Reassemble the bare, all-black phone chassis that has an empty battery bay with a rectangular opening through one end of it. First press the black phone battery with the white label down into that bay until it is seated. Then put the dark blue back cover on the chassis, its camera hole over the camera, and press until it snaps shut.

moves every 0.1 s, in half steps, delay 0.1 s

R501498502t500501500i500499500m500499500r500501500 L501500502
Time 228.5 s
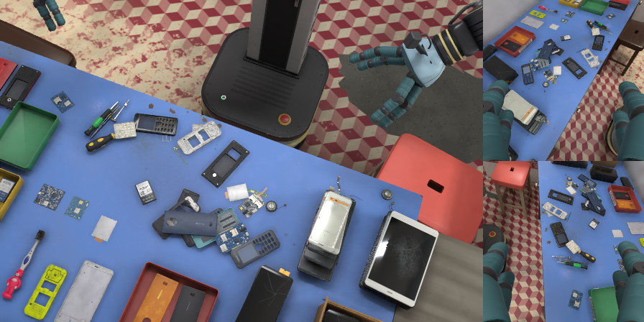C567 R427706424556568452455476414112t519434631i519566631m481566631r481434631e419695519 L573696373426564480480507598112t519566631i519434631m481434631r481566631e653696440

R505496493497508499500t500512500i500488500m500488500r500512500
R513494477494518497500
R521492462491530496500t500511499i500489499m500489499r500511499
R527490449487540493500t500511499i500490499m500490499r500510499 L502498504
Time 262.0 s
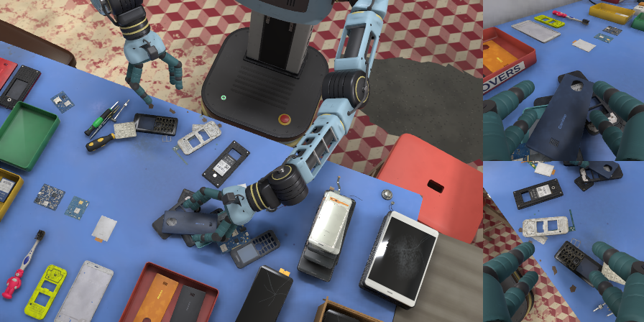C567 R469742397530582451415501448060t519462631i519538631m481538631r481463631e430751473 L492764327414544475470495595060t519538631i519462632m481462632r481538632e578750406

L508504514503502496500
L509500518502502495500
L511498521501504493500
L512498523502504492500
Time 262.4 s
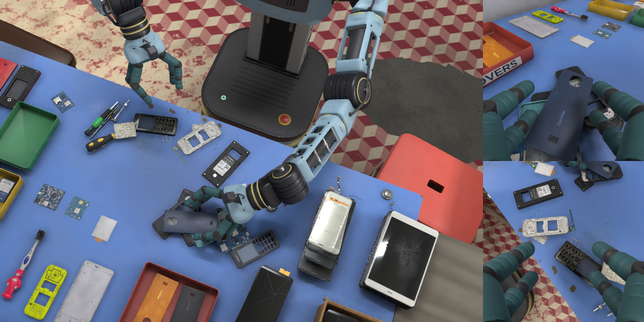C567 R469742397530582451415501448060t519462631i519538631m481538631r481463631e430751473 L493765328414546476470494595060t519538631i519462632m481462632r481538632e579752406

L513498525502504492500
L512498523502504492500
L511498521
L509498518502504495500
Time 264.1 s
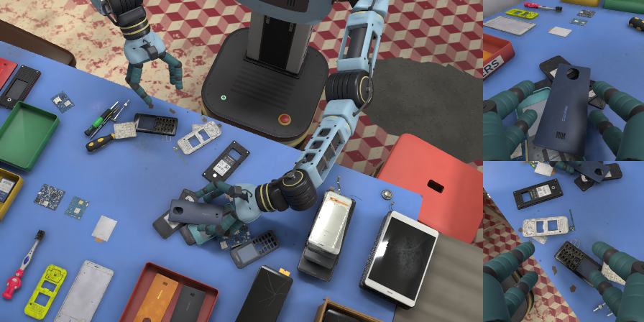C567 R469742397530582451415501448060t519462631i519538631m481538631r481463631e430751473 L497766333412547491491502600060t519538631i519462632m481461632r481538632e580750406

hold
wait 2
L502502504t500495500i500505500m500505500r500495500
L503504505
Lt500495500
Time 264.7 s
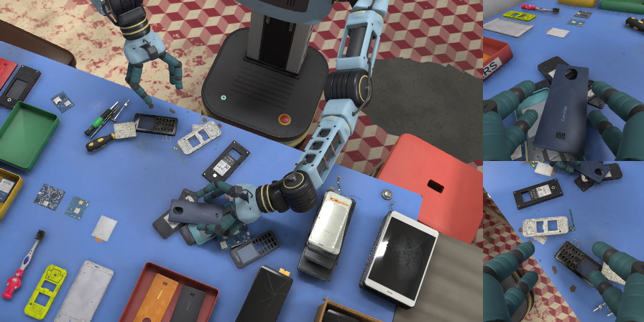C567 R469742397530582451415501448060t519462631i519538631m481538631r481463631e430751473 L497766333412547492493502600056t519536631i519463632m481463632r481537632e579749406

Lt500495500i500505500m500505500r500495500
L504502503500500500500t500495500i500505500m500505500r500495500
Lt500495500i500505500r500495500
Lt500494500i500506500m500500499r500500499
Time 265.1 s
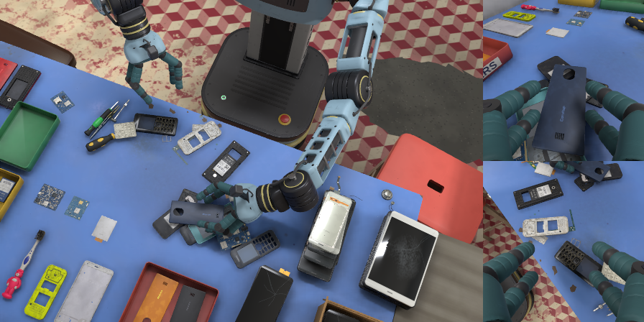C567 R469742397530582451415501448060t519462631i519538631m481538631r481463631e430751473 L497766333412547492493503600044t519530631i519469632m481465632r481533632e579750406

Lt500494499i500506499
Lt500494500i500506500
Lt500495500i500506500
Lt500495500i500505500
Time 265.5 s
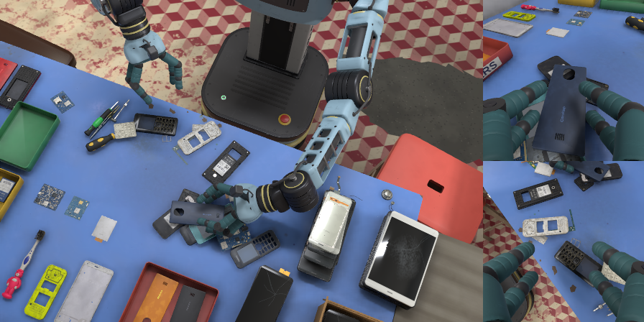C567 R469742397530582451415501448060t519462631i519538631m481538631r481463631e430751473 L497767333412547492493503600031t519523631i519476631m481465631r481534631e579750406

Lt500495500i500506500
Lt500495500i500506500
Lt500495500i500506500
Lt500495500i500506500
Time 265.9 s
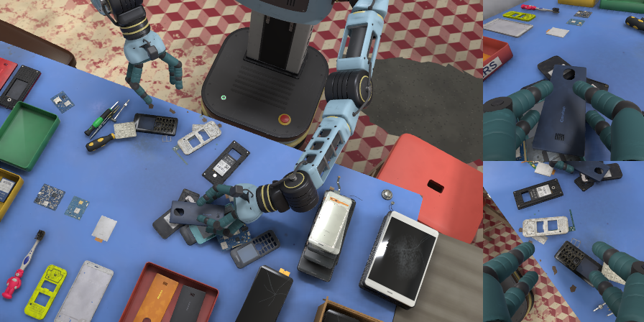C567 R469742397530582451415501448060t519462631i519538631m481538631r481463631e430751473 L497767333412547492493503600018t519516631i519482631m481465631r481534631e579750406

Lt500495500i500506500
Lt500495500i500506500
Lt500495500i500506500
Lt500495500i500506500
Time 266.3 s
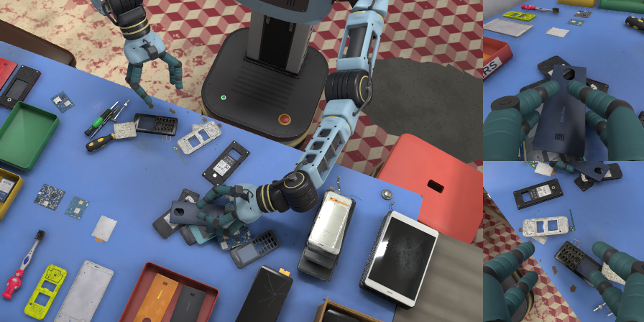C567 R469742397530582451415501448060t519462631i519538631m481538631r481463631e430751473 L497767333412547492493503600005t519510631i519489631m481465631r481534631e579750406

Lt500495500i500506500
Lt500498499i500504498m500504500r500496500
Lt500497497i500507496m500509499r500491499
L502496504t500499498i500503497m500506500r500495500
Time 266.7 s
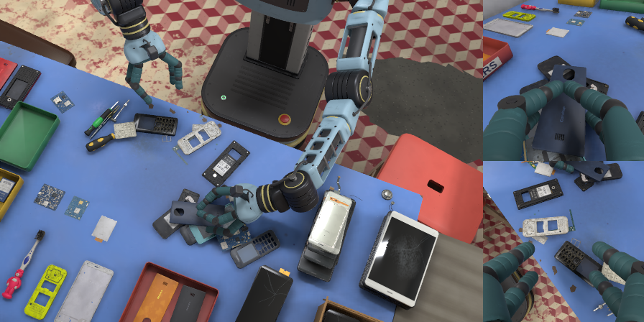C567 R469742397530582451415501448060t519462631i519538631m481538631r481463631e430751473 L497767333412547492493503600000t519507631i519493631m481465631r481533631e579750406

L502488504t500497499i500504498m500507500r500494500
L502476504
L502462504r500494499
L500450504
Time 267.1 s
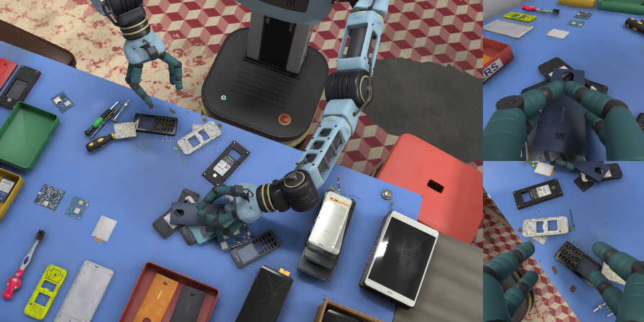C567 R469742397530582451415501448060t519462631i519538631m481538631r481463631e430751473 L497765333412547492493503600000t519506631i519493631m481466631r481532631e579749406

L500440504
L500436504
L502440504
L503456505
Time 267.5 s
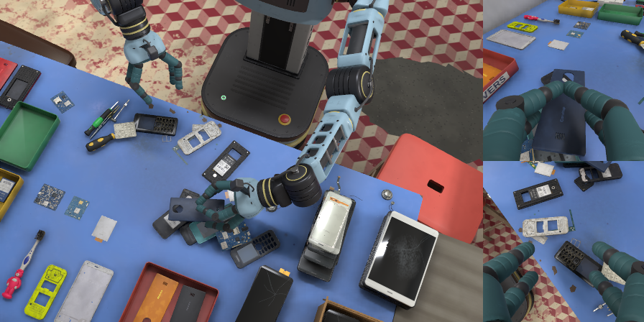C567 R469742397530582451415501448060t519462631i519538631m481538631r481463631e430751473 L497756333412547492493502600000t519506631i519493631m481466631r481532631e579745405

hold
hold
hold
Lt500498499
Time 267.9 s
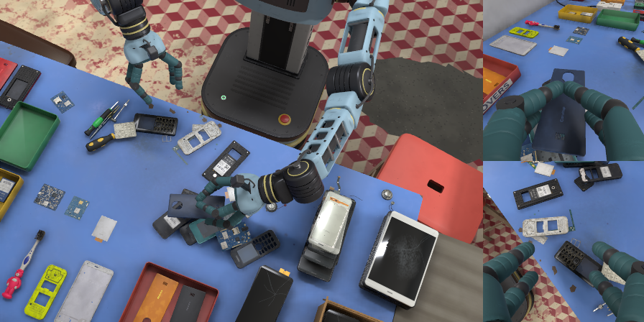C567 R469742397530582451415501448060t519462631i519538631m481538631r481463631e430751473 L497752333412547492493502600000t519506631i519493631m481466631r481532631e578742405

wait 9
Li500504498
hold
hold
hold
hold
Lt500499499
hold
hold
hold
Li500503499
hold
hold
hold
hold
hold
Lt500498499
hold
L506496508500492500500
L513496520502482499500e550562496
L519496535504470498500
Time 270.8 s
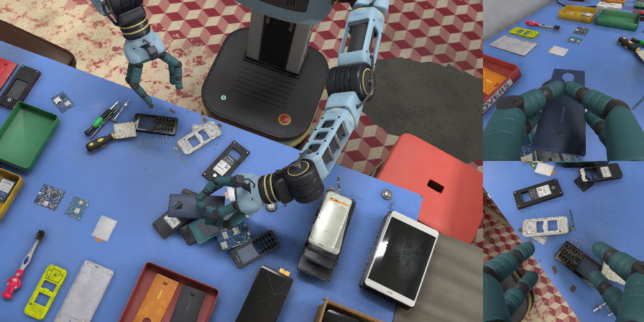C567 R469742397530582451415501448060t519462631i519538631m481538631r481463631e430751473 L497752333412547492492502600000t519507630i519494630m481466631r481532631e579742405

L524494549504462498500
L526494557504458498500
L526494561504456498500
L524496562504456500500
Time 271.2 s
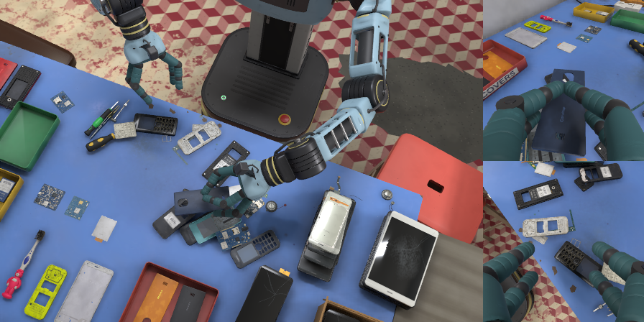C567 R469742397530582451415501448060t519462631i519538631m481538631r481463631e430751474 L500751338416549476473501596000t519507630i519494630m481466631r481532631e592755405

L523500560506456499500
L523502560506454499500
L524506558506454499500
L524512558505454497500
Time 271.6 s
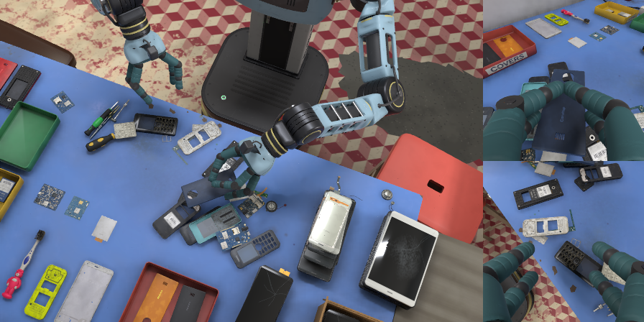C567 R469742397530582451415501448060t519462631i519538631m481538631r481463631e430751474 L504751347425550458451499587000t519507630i519494630m481466631r481532631e603759407

L523516556505452497500
L525520555505452497500
L525524555505452497500
L524522549504456498500
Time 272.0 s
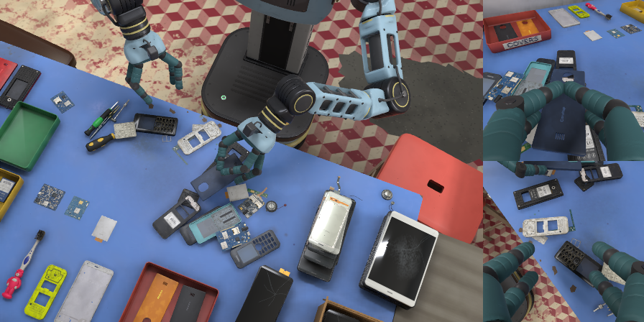C567 R469742397530582451415501448060t519462631i519538631m481538631r481463631e430751474 L508754356438552442430498572000t519507630i519494630m481466631r481532631e606762408

L520520542504462498500
L514514531504472498500i500504498
hold
hold
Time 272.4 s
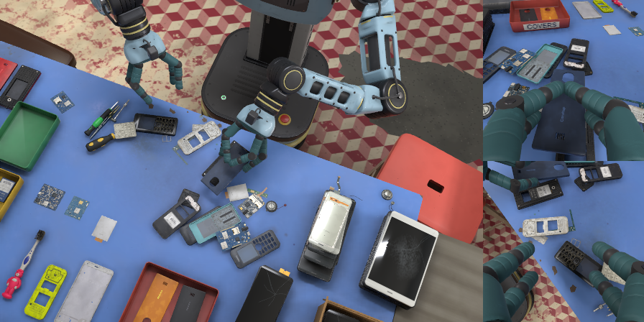C567 R469742397530582451415501448060t519462631i519538631m481538631r481463631e430751473 L511757362452554431417497556000t519507630i519494630m481466631r481532631e605764409

Li500504499
hold
hold
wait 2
L500500500
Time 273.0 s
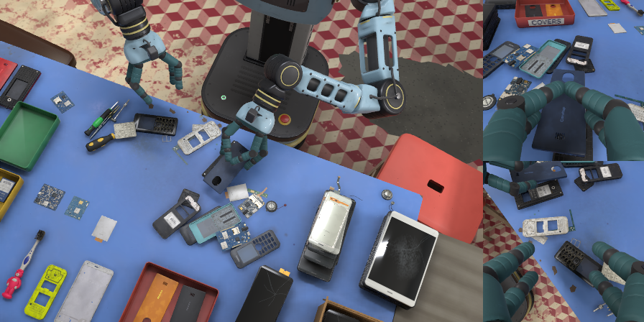C567 R469742397530582451415501448060t519462631i519538631m481538631r481463631e430751473 L512758363454555430415497553000t519507630i519494631m481466631r481532631e604764408

hold
hold
Li500503498
hold
hold
hold
hold
hold
Lt500498500
hold
hold
hold
hold
hold
Lt500498499
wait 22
L499508512498500501500
L496516522
L495524532
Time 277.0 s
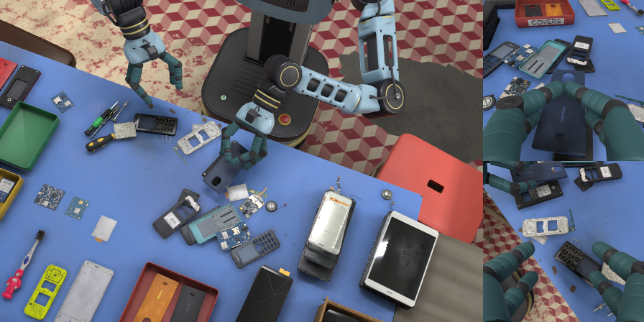C567 R469742397530582451415501448060t519462631i519538631m481538631r481463631e430751474 L511758363454555430415497553000t519507630i519493630m481466631r481532631e604764409

L495526534498500501500
L496524527
L499522519
L500516509
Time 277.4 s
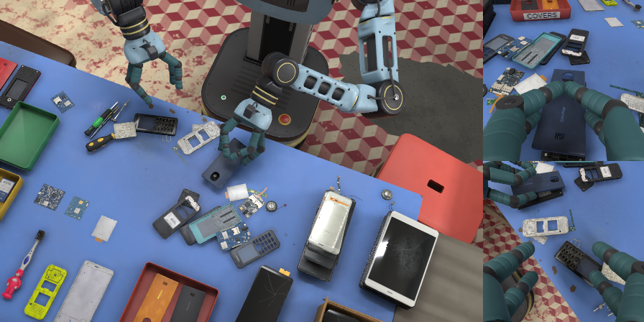C567 R469742397530582451415501448060t519462631i519538631m481538631r481463631e430751474 L511762368454554429415497553000t519507630i519493630m481466631r481532631e604766410

L501512506i500503499
L502508504
L503504505
L505504504498500501500
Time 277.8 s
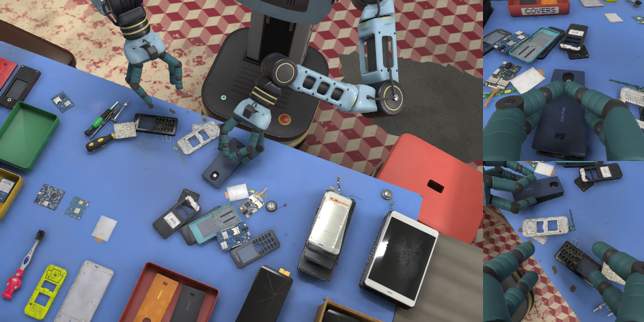C567 R469742397530582451415501448060t519462631i519538631m481538631r481463631e430751473 L510764369454554429415497553000t519507630i519493630m481466631r481532631e605767410

L505504504496500502500
L505508504492500506500e513518511
L506510506490500510500e519522515
L506512506489500513500e526514511
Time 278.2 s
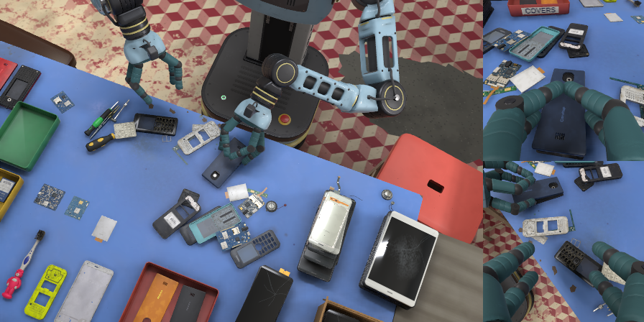C567 R469742397530582451415501448060t519462631i519538631m481538631r481463631e430751474 L511765369454552428415497553000t519506630i519493630m481466631r481532631e606768411

L505512504490500512500e530500505
L503510505493500508500e523494501
hold
L500502504
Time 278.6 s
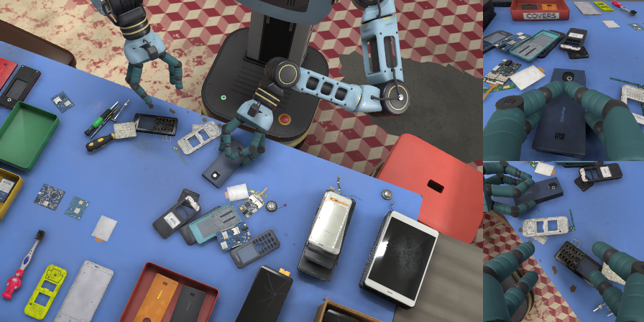C567 R469742397530582451415501448060t519462631i519538631m481538631r481463631e430751473 L511767370451545426415495553000t519506630i519493630m481466631r481532631e610770412

L499500503497500499500e502490495
L497500504495502496500e502478490
L497502504493502490500e503466485
hold
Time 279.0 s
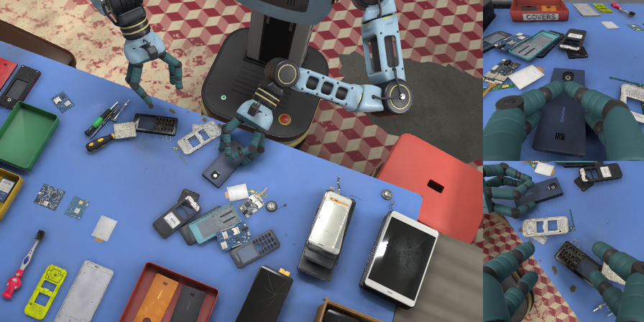C567 R469742397530582451415501448060t519462631i519538631m481538631r481463631e430751473 L511768370451544425415496553000t519506630i519493630m481466631r481532631e610768412

hold
hold
hold
Li500504498
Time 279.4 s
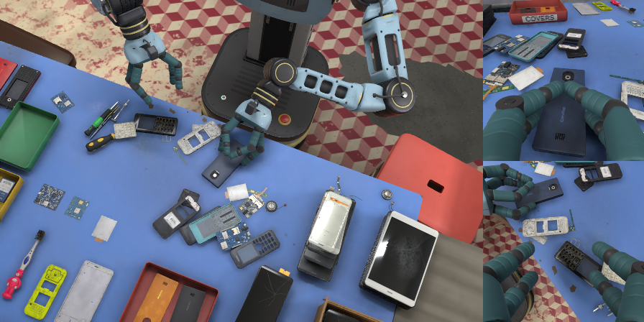C567 R469742397530582451415501448060t519462631i519538631m481538631r481463631e430751473 L511768370452544424416500554000t519506630i519493630m481466631r481532631e611765410

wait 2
L501496502t500499499i500503499
Lt500509501i500492501m500503499r500498499
L501494502t500524502i500476502m500498500r500503500
Lt500530501i500469501m500496500r500506500
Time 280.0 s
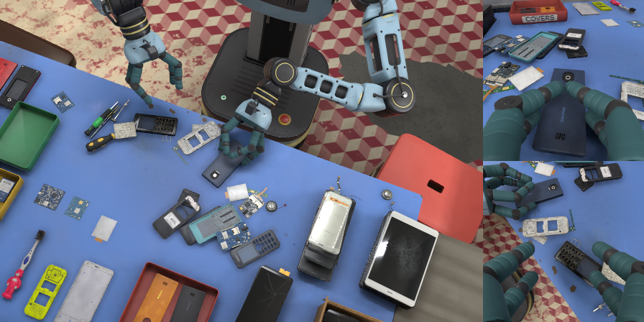C567 R469742397530582451415501448060t519462631i519538631m481538631r481463631e430751473 L511768370452544424416500554005t519512631i519490631m481466631r481533631e611765410

Lm500495500
L501496502m500497500
L501492502
L501488502
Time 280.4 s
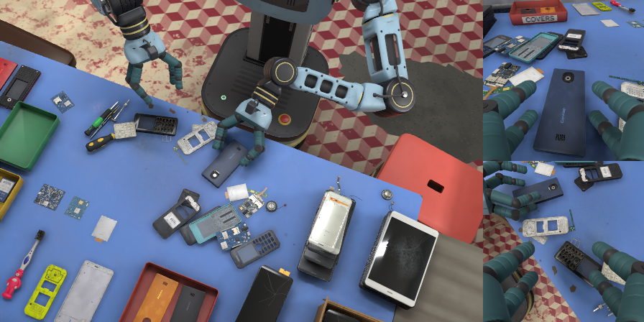C567 R469742397530582451415501448060t519462631i519538631m481538631r481463631e430751473 L511767370452544424416500554059t519538632i519463632m481462631r481538631e611764410

L501480502
L501476502
L501478502
hold
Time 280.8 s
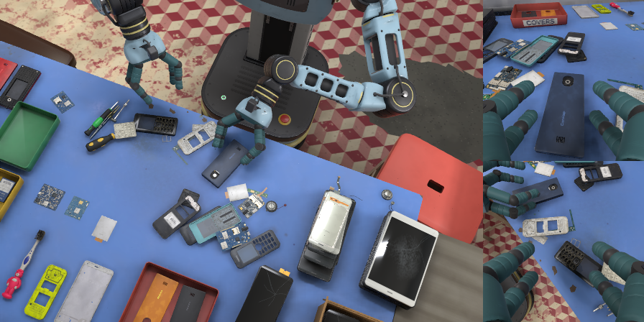C567 R469742397530582451415501448060t519462631i519538631m481538631r481463631e430751473 L511764371452544424416500554061t519539631i519462631m481462631r481538631e610764410

hold
hold
hold
L496500493511498492500t500494500i500506500m500506500r500494500
L491500487524498485500t500488500i500512500m500512500r500488500
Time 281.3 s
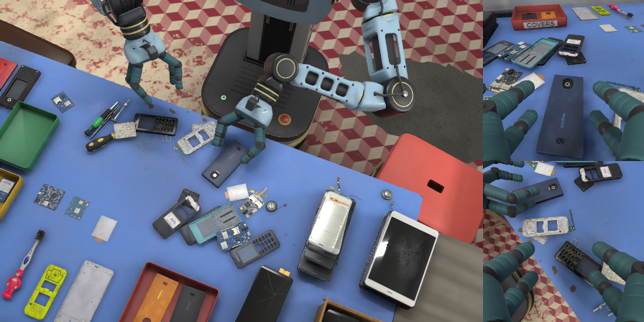C567 R469742397530582451415501448060t519462631i519538631m481538631r481463631e430751473 L511763371452544424416500554061t519539631i519462631m481462631r481538631e610763409

L488498482533500478500t500488500i500512500m500512500r500488500
L485498481537500476500t500488500i500512500m500512500r500488500
L486496482539502475500t500494500i500506500m500505500r500494500
L484496483537500476500t500490497i500515496m500514496r500486496
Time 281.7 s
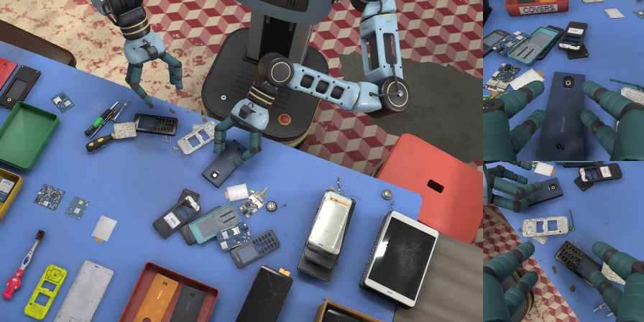C567 R469742397530582451415501448060t519462631i519538631m481538631r481463631e430751473 L509764368457559431415501553035t519525632i519474632m481474631r481526631e604759407

L485498485536500479500t500495500i500505500m500505500r500496500
L488498486533500480500t500496499i500505499m500505499r500496499
L489498488529500482500t500487495i500519492m500519493r500481493
L492498489526502484500t500501501i500500501m500500501r500500501
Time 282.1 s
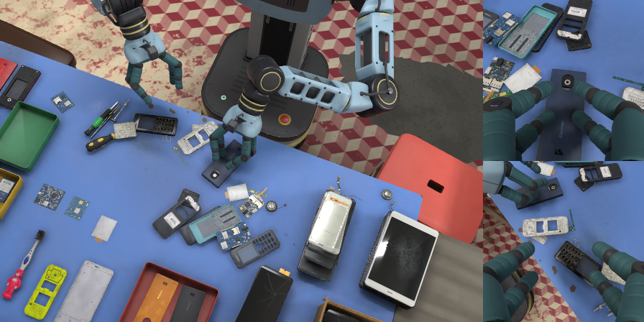C567 R469742397530582451415500448060t519462631i519538631m481538631r481463631e430751473 L507764365466576445415500553019t519517631i519482630m481482630r481518630e595754405

L493498490520500487500t500504502i500495502
L494500492517500489500
L498504496
L499510498
